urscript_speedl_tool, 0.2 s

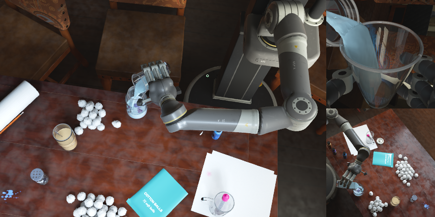R 8 1149 674, -28 45 85, -16 -89 42, 65, tips 0 -47 175, 30 40 178, 0 41 178, -30 39 178. Camera 1359, 4 91 42, 100 -4 0

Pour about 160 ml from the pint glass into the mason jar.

speedl(in_tool([0.005, 0.007, -0.003, -0.04, -0.03, -0.06]), a=5)
rq_move(170)
set_thumb([0.000, 0.000, 0.000])
set_index([0.000, 0.000, 0.000])
set_middle([0.000, 0.000, 0.000])
set_ring([0.000, 0.000, 0.000])
